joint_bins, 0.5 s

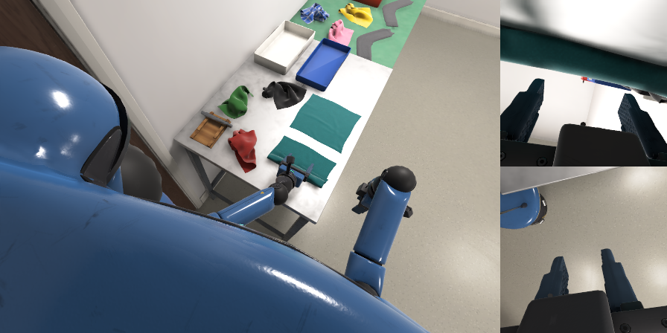R joints -4 7 101 0 -107 -83, 471 -188 100, 0 0 -100, 100 -6 0, 40. L joints -28 -6 82 -61 -25 -108, 547 64 52, 91 -6 -42, 4 100 -6, 86. Torso joints 806. Base. Head 30 64. Camera 84 31 861, 38 22 -90, 50 -87 0

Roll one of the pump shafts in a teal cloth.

129 127 130 128 128 127 108 126 129 121 95 131 151 246 128 128 128 128 128 128
